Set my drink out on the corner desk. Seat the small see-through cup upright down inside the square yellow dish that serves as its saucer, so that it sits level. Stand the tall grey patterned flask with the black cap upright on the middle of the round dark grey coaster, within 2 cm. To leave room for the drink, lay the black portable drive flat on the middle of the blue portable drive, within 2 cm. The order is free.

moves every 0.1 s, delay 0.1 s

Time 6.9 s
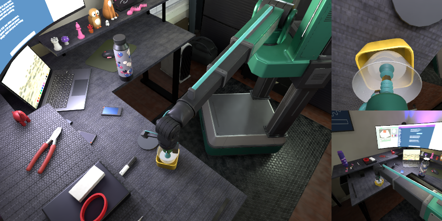C551 R499703355500600500515500599000e515653374

hold
R500502500
hold
hold
R500501500500500500530
hold
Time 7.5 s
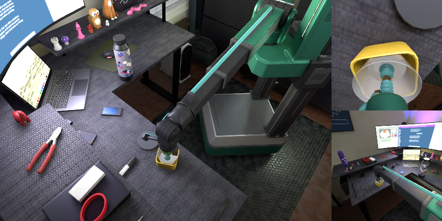C551 R499706355500600500515500599000e515656374

hold
hold
hold
hold
R500500500
R500494500498500501500
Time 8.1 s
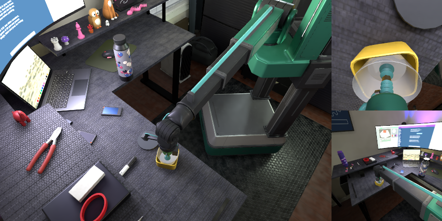C551 R499706355500600500515500599040e515656374

R500485501496500503500
R498472502493500506500
R493462503490501509500
R480463507487503511500
R467469511486505512500
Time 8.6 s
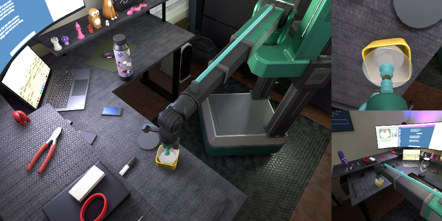C551 R498695356492599490515511598040e518646379

R457477515486506513500
R453484517487506513500
R451490517488506513500
R450494517488506513500
R451498518488506513500
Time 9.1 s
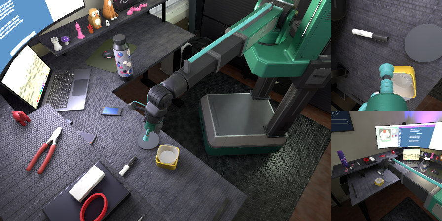C551 R475682364467589469519538590040e509640396

R449501519488507514500
R449503518489506513500
R450504517491506511500
R451506518495506507500
R451508518499506502500
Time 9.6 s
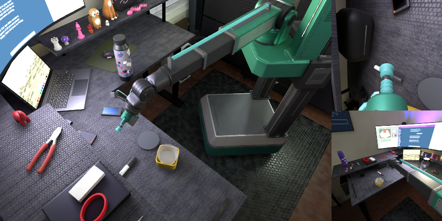C551 R448682374445572458517560578040e495647409

R451511517503505495500
R452513517507505490500
R457514515509504487500
R465515512509503486500
R475513509510503485500
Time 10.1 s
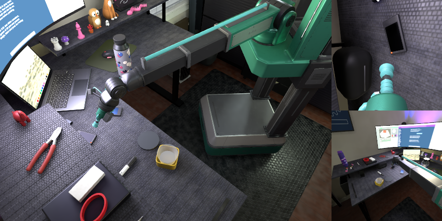C551 R423688383449580468530552580040e469649411

R485510505509502485500
R494506502506501490500
R499503501
hold
hold
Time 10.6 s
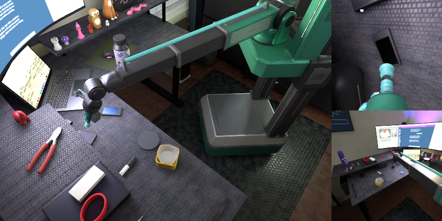C551 R415692385465592480541534584040e454647408

R495508497503500494500
R491516494507500489460
R488523492509500486500
R490525493508500486500
R493524495508500486500
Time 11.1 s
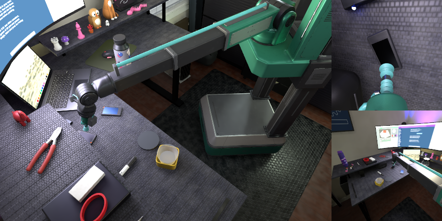C551 R412698383478597488545521587040e445650402

R495523497508500486500
R497518498505500492500
R499514499
R501508500
hold
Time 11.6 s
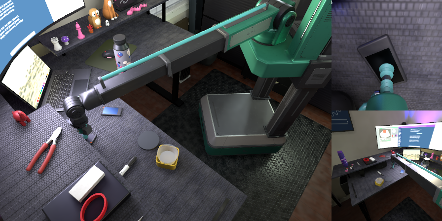C551 R410708382495600498547504588000e434658395

hold
R501498501500498500500
R504489504500496500500
R511478512500494499500
R518472521501493499500
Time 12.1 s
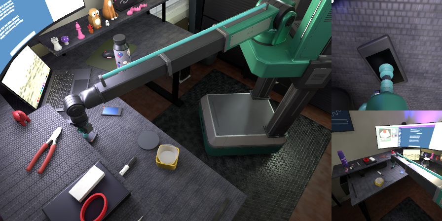C551 R411705383496600498544504590000e434656396

R524474532501493499500
R528480541501494499500
R530487546501495499500
R528494547501495499500
R524502544501495498500
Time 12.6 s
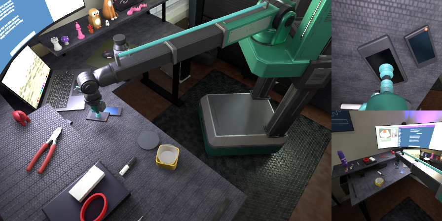C551 R425693403498600499533502594000e447645413

R520508540501495498500
R513510528501496499500
R507510517501497500500
R502507508500498500500
hold
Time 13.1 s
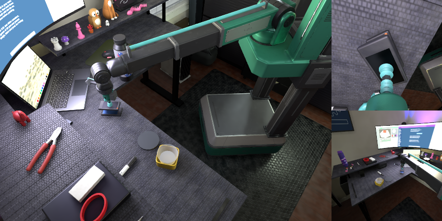C551 R433697419500600500526500597000e456648428

R500501500
hold
hold
hold
R500506500
R500511500
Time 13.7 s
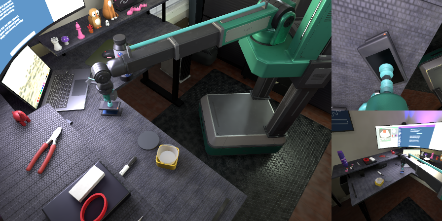C551 R433697419500600500526500597000e456648429

R500515500
R500516500
R500514500
R500511500
R500507500
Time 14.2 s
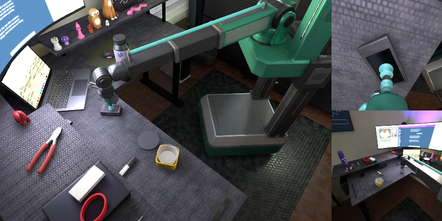C551 R433704419500600500526500597000e456654429

hold
hold
R500503500501500499530
hold
hold
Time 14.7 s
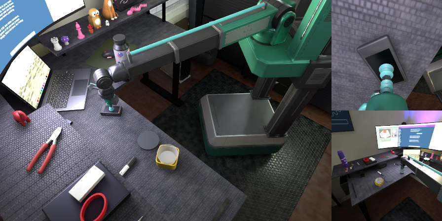C551 R433705419500600500526500597000e456655429

R500503500500500500500
hold
hold
R500500500
R500494500498499504500
R501485501496499509500
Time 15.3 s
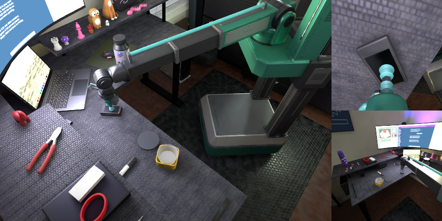C551 R433705419500600500526500597040e456655429

R505473506494499513500
R507464510493498516500
R509457515492498518500
R510456519493499518500
R510455523493500518500
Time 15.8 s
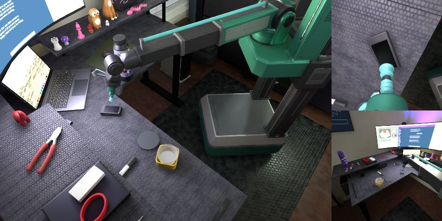C551 R436690423476596489521516596040e470643438

R510455525493500519500
R510457527493501519500
R509459529494501518500
R509460529496501516500
R509461531497502513500
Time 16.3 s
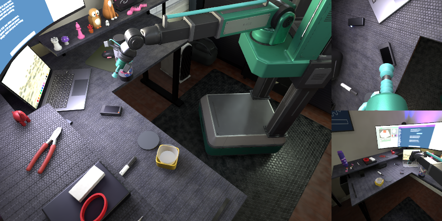C551 R441665436445581478513534593040e491629456

R509463533499503507500
R509463535501503503500
R508465536502503501500
R508468538502503499500
R507471541503503497500
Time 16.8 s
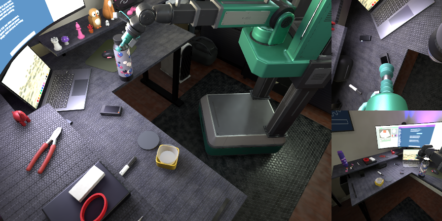C551 R447644454434573480512536592040e502614471

R507475542504504495500
R505483541504504490500
R504491537505504485500
R501497528505503482500
R500502517504502482500
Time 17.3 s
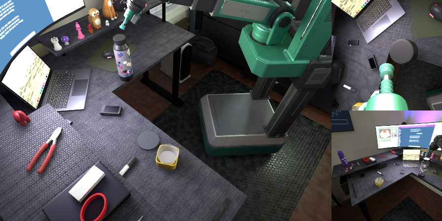C551 R450632476445583489523527593040e500600486

R500502509502501488500
hold
hold
hold
R499502500
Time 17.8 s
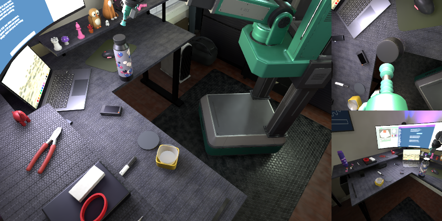C551 R450632481460591493529520594040e493596488

hold
R499502500
hold
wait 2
R494508499502500492500
R489515498503500485460
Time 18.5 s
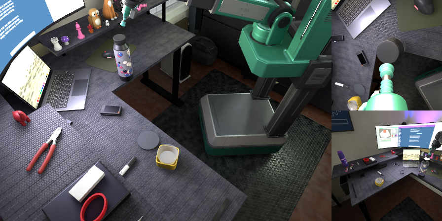C551 R450633481460591493529520594040e493597488

R485521497503500482500
R488524498503500481500
R491525499503500481500
R494523499503500483500
R498518499502500489500
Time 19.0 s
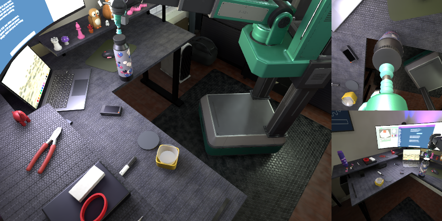C551 R444643480491600498533505594000e473601485

R500514500
R500508500
R500505500
hold
hold
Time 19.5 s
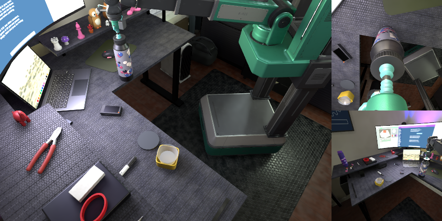C551 R443648480500600500533500594000e467605483

R501500500
R503493499
R508484491500498500500
R514478481500496500500
R519478469500495500500
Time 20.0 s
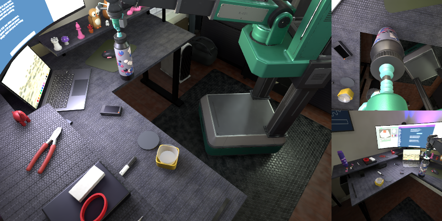C551 R446644477500600500531500595000e469603482

R521481461500494500500
R521486455500492501500
R521489450499491500500
R521491449499491500500
R520493448500491500500
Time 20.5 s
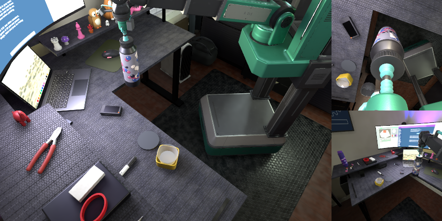C551 R457636454500600500518500598000e479595464

R519495448500491500500
R519496447500492500500
R518497448500492500500
R517499449500491500500
R517501447499491500500
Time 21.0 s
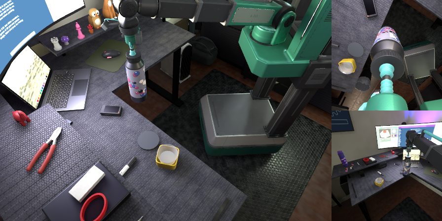C551 R467633426500600501502499600000e487593439

R517502447499492500500
R515503448500492500500
R514505448500492500500
R512508450500493500500
R511509452500493499500
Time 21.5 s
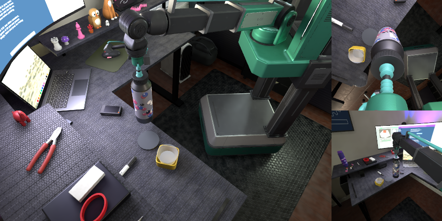C551 R475635397500600500486500599000e494594414

R508510458500494499500
R506510467499496500500
R503509478
R502506486500498500500
R500503494
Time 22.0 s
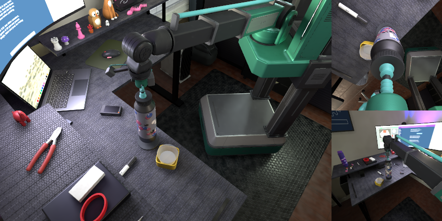C551 R478641379500600500479500598000e497598395

hold
hold
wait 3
R501499501
R501498501
hold
